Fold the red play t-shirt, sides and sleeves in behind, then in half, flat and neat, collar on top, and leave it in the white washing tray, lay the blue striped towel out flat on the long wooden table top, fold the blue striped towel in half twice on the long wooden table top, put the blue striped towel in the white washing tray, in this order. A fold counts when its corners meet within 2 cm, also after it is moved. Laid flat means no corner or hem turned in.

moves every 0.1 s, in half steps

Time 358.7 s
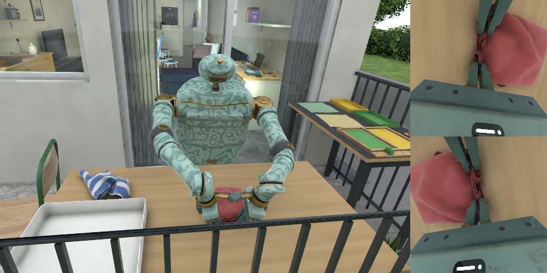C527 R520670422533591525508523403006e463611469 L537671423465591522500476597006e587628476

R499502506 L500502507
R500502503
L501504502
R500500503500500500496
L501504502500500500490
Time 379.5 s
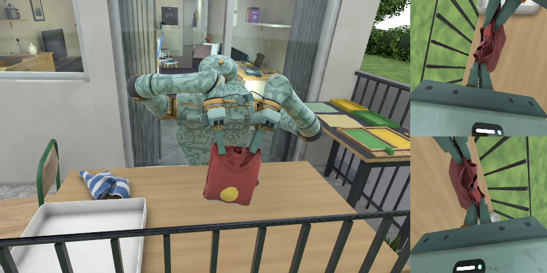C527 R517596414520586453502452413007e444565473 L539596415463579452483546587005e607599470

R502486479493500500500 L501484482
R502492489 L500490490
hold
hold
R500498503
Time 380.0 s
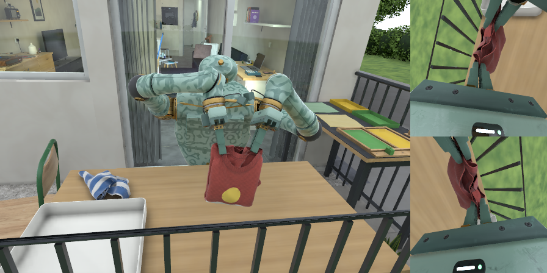C527 R518594411520585451502450414007e446564473 L539594413463579450483547587005e605599470

hold
B500497500
B501491500
B501482500
B501473500
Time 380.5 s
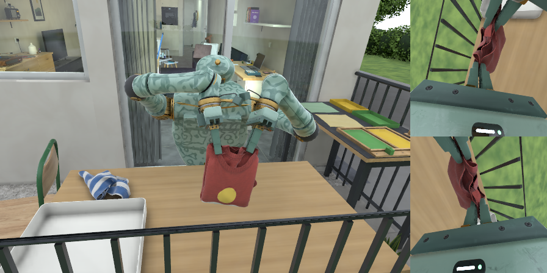C527 R514594411520585451502450414007e442564473 L536594413463578450483547587005e602599469

B502464500
B502456500
B503450501
L497498502 B503445501
B503439500
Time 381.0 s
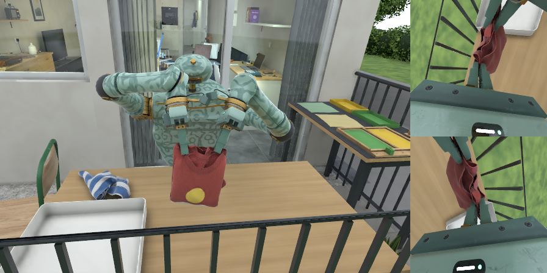C527 R487594409520585451502450414007e418564471 L508594410463579450483547587005e578599467

B503435500
B504431500
B504430500
B504429501
B504430501
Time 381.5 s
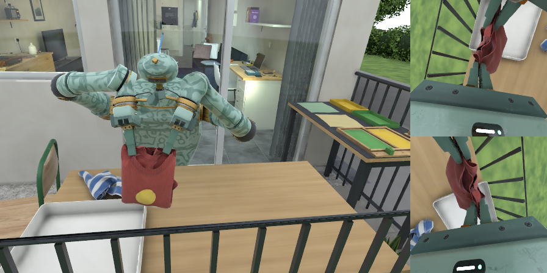C527 R450594405520585451502450414007e381564467 L471594407463579450483547587005e541599464

B504430500
B503433500
B503438500
B503442500
B503448500
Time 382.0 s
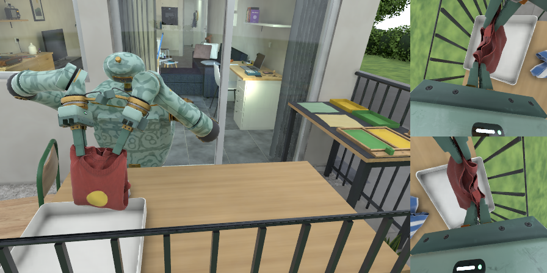C527 R416594402520585451502450414007e347564464 L437594404463579450482547587005e507599461

B502454500
B502462500
B502470501
B501479500
B500487500
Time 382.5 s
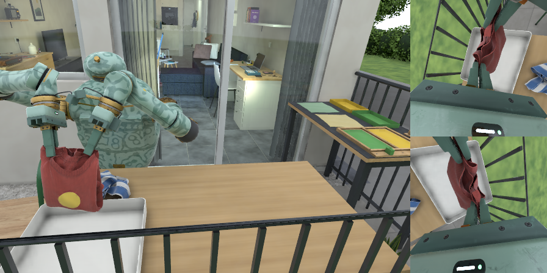C527 R399595401521585451502450414007e328564463 L420594403463579450483547587005e488599460

hold
hold
hold
hold
hold
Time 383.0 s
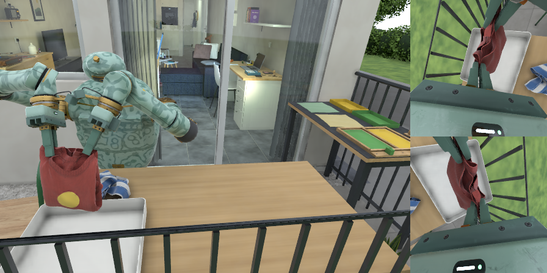C527 R399594401520585451502450414007e327564462 L420594403463579450482547587005e487599460

hold
hold
hold
hold
hold
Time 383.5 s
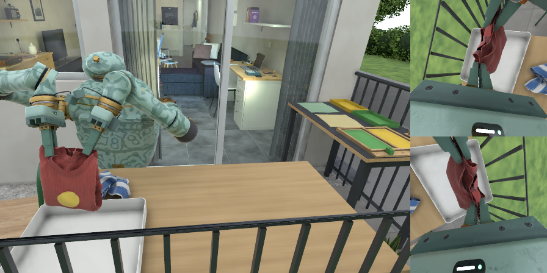C527 R399594401520585451502450414007e327564463 L420594403463579450482547587005e486599460

R491504484498500501500 L491504484497498500500
R480510463494500502500 L481510464496498501500
R469514444491500502500 L470516445494498502500
R464516434491498502500 L467516435491496502500
R466518430492498503500 L466518430491496502500
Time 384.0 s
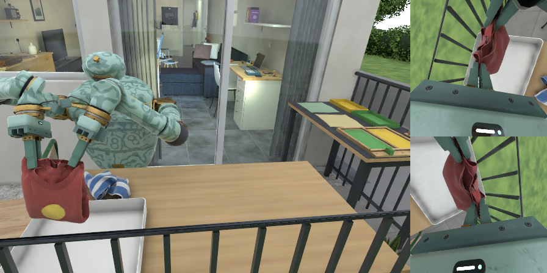C527 R392598388520582447504445416007e326568460 L414598390464576446480550584005e478601457

R469520431491500504500 L469520431491496502500
R475520436490500503500 L477522438491496502500
R483522443491500502500 L484524445491496502500
R493526453493500500500 L493526453493498500500
R502530462 L500530460493498500500
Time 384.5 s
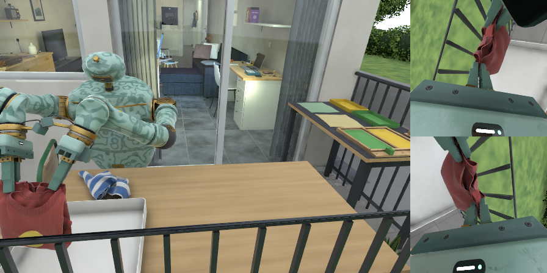C527 R388605372519579442505440420007e329575456 L409605375465573442478554581005e467604455

R503534463496500501500 L504534462
R505536466 L506536464496500501500
R505538469497500500500 L504538468496500501500
R504540475496500498500 L504538475
R501538482 L504536482
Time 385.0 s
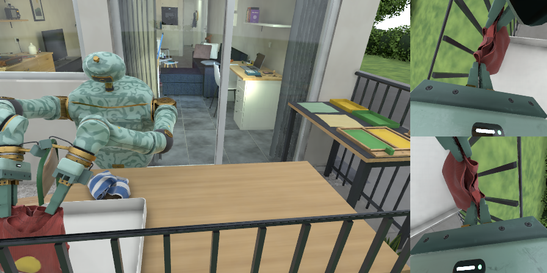C527 R389614364519578440505439421007e335583453 L410615366464571439477556579005e464608454

R502534489 L502534489
R503530498498500501500 L500530497
R501526504 L500526503
R499522508 L500524507
R497522510 L500522510
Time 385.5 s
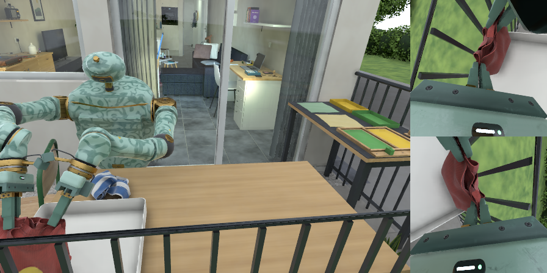C527 R389623363519577439505438422007e334587452 L410624365465571439477557579005e465614455

R498522511 L499522513
R499520513 L498522514
R497518520 L497518520
R497518527 L497518527
R496516535503500500500 L496516535502500499500
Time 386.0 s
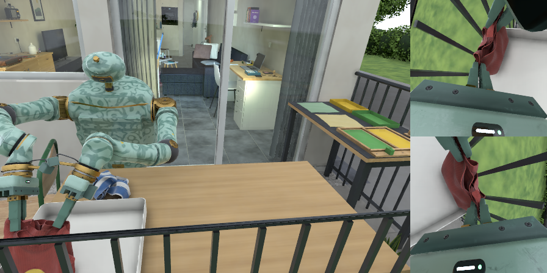C527 R389629368519577440505438422007e328589452 L410630370465571439477557579005e469620456

R496516542504500499500 L495516541
R494516546504500499500 L494518546504502499500
R494518546 L494520546506502501500
R496520545506500501500 L496522545506502501500
R496524542506498501500 L495524544506500501500
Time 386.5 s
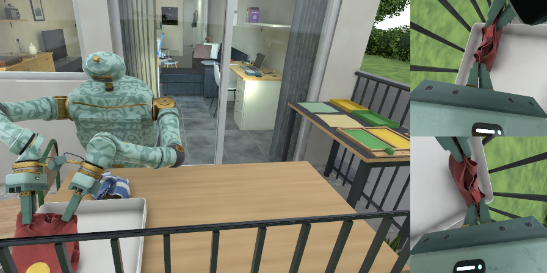C527 R387634379519580443505441419007e320588454 L409635382464573442478554582005e475626458

R495526544506498501500 L495526544506500501500
R495528544507500500500 L495526544504502499500
R495528544507500500500 L495530544506502498500
R496532542508500501500 L495532541507502500500
R496534538508500501500 L496534538510502500500
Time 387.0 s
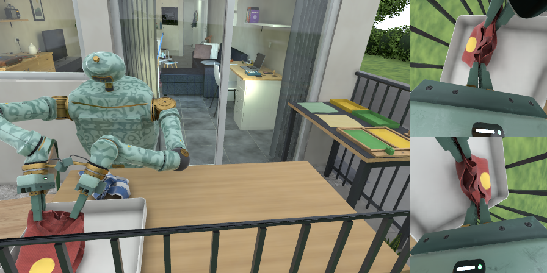C527 R386643390518583448505446416007e314589455 L407643393464577447479549585005e480632461

R497536537510498500500 L496536538510502500500
R496538538510498500500 L496538538510502500500
R494540536510500500500 L496540535510502500500
R498538531510500500500 L497538530510502500500
R497534527510498500500 L496534525507502500500
